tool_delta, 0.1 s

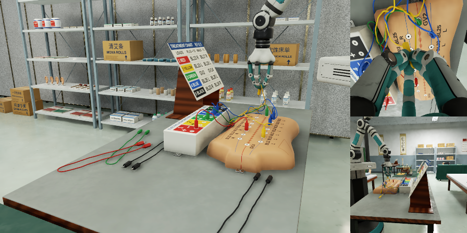R 350 195 1169, 1 100 1, 0 1 -100, 7, tips 0 -11 149, 9 -1 147, 7 10 147, -6 10 148, -8 -1 147. Base. Camera 395, 0 27 96, 100 1 0

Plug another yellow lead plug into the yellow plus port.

R482543502499499480493t500510498i499498499m498499499r501497498l502500499 B500500500
